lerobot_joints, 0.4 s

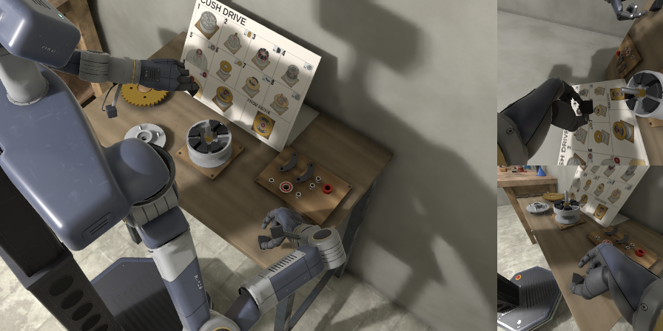R joints 99 50 -95 87 98 -85 -48, 316 -291 52, -38 37 -85, 69 72 1, 22, tips 15 21 124, 15 73 125, 6 44 74, -10 40 66, -21 39 59. L joints 76 62 -114 138 5 -39 10, 408 83 232, 74 -3 -68, -29 89 -35, 13, tips 15 -28 124, 15 -66 125, 7 -45 63, -10 -42 56, -22 -42 51. Torso joints 661. Base. Camera -115 -685 1226, 39 40 -83, 72 -69 0
{"right_j1.pos": 98.9, "right_j2.pos": 49.7, "right_j3.pos": -95.4, "right_j4.pos": 86.9, "right_j5.pos": 97.8, "right_j6.pos": -85.0, "right_j7.pos": -47.7, "right_grip.pos": 23, "right_thumb_x.pos": 15.2, "right_thumb_y.pos": 21.0, "right_thumb_z.pos": 124.4, "right_index_x.pos": 15.1, "right_index_y.pos": 72.8, "right_index_z.pos": 125.3, "right_middle_x.pos": 6.3, "right_middle_y.pos": 43.8, "right_middle_z.pos": 74.3, "right_ring_x.pos": -9.8, "right_ring_y.pos": 39.8, "right_ring_z.pos": 65.7, "right_little_x.pos": -21.2, "right_little_y.pos": 39.0, "right_little_z.pos": 59.5, "left_j1.pos": 75.9, "left_j2.pos": 62.3, "left_j3.pos": -114.4, "left_j4.pos": 138.3, "left_j5.pos": 4.8, "left_j6.pos": -38.9, "left_j7.pos": 9.8, "left_grip.pos": 13, "left_thumb_x.pos": 15.5, "left_thumb_y.pos": -28.0, "left_thumb_z.pos": 124.3, "left_index_x.pos": 15.4, "left_index_y.pos": -66.2, "left_index_z.pos": 125.1, "left_middle_x.pos": 6.8, "left_middle_y.pos": -44.9, "left_middle_z.pos": 62.7, "left_ring_x.pos": -9.9, "left_ring_y.pos": -42.0, "left_ring_z.pos": 56.1, "left_little_x.pos": -21.8, "left_little_y.pos": -42.0, "left_little_z.pos": 50.6, "t1.pos": 660.6, "forward.pos": 0.0, "left.pos": 0.0, "turn_left.pos": 0.0}

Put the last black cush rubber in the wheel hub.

{"right_j1.pos": 99.0, "right_j2.pos": 49.6, "right_j3.pos": -95.5, "right_j4.pos": 86.9, "right_j5.pos": 97.8, "right_j6.pos": -85.0, "right_j7.pos": -47.8, "right_grip.pos": 23, "right_thumb_x.pos": 15.2, "right_thumb_y.pos": 21.1, "right_thumb_z.pos": 124.4, "right_index_x.pos": 14.9, "right_index_y.pos": 73.1, "right_index_z.pos": 125.2, "right_middle_x.pos": 6.2, "right_middle_y.pos": 43.9, "right_middle_z.pos": 73.9, "right_ring_x.pos": -9.8, "right_ring_y.pos": 39.9, "right_ring_z.pos": 65.9, "right_little_x.pos": -21.0, "right_little_y.pos": 39.1, "right_little_z.pos": 58.6, "left_j1.pos": 37.7, "left_j2.pos": 52.4, "left_j3.pos": -94.2, "left_j4.pos": 130.7, "left_j5.pos": 7.9, "left_j6.pos": -80.5, "left_j7.pos": 14.1, "left_grip.pos": 0, "left_thumb_x.pos": 16.3, "left_thumb_y.pos": -38.5, "left_thumb_z.pos": 121.8, "left_index_x.pos": 17.2, "left_index_y.pos": -56.2, "left_index_z.pos": 122.6, "left_middle_x.pos": 6.8, "left_middle_y.pos": -44.9, "left_middle_z.pos": 62.6, "left_ring_x.pos": -10.4, "left_ring_y.pos": -41.5, "left_ring_z.pos": 56.8, "left_little_x.pos": -21.5, "left_little_y.pos": -42.0, "left_little_z.pos": 50.5, "t1.pos": 661.1, "forward.pos": -0.1, "left.pos": -0.1, "turn_left.pos": 0.0}
